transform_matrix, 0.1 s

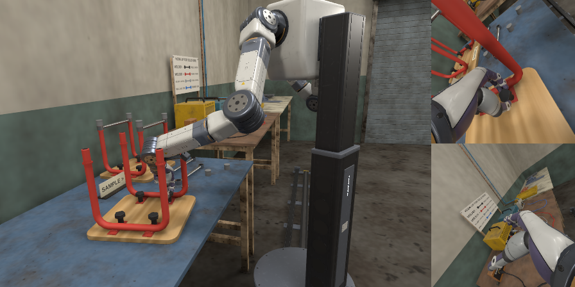R 570 -231 1261, 85 46 -25, 49 -86 11, 96, tips 15 -12 123, 21 106 124, 4 106 125, -13 107 122, -28 104 102. L 267 514 781, 0 1 -100, -75 66 1, 25, tips 15 -26 124, 24 -66 125, 6 -67 125, -10 -40 62, -21 -39 56. Base. Camera -559 958 1201, 75 -62 -25, -65 -76 -4
right matrix: 0.163 0.495 0.854 0.570 0.215 -0.862 0.459 -0.231 0.963 0.109 -0.246 1.261; gripper: 0.096; thumb: 0.015 -0.012 0.123; index: 0.021 0.106 0.124; middle: 0.004 0.106 0.125; ring: -0.013 0.107 0.122; little: -0.028 0.104 0.102
left matrix: -0.659 -0.752 0.002 0.267 -0.752 0.659 0.011 0.514 -0.010 0.006 -1.000 0.781; gripper: 0.025; thumb: 0.015 -0.026 0.124; index: 0.024 -0.066 0.125; middle: 0.006 -0.067 0.125; ring: -0.010 -0.040 0.062; little: -0.021 -0.039 0.056
base: 0.000 0.000 0.000

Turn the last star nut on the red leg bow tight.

right matrix: 0.163 0.495 0.854 0.570 0.215 -0.862 0.459 -0.232 0.963 0.109 -0.247 1.260
left matrix: -0.941 -0.339 0.001 0.266 -0.339 0.941 0.003 0.515 -0.002 0.003 -1.000 0.781; gripper: 0.010; thumb: 0.016 -0.042 0.120; index: 0.022 -0.056 0.122; middle: 0.006 -0.060 0.123; ring: -0.010 -0.040 0.059; little: -0.020 -0.040 0.055
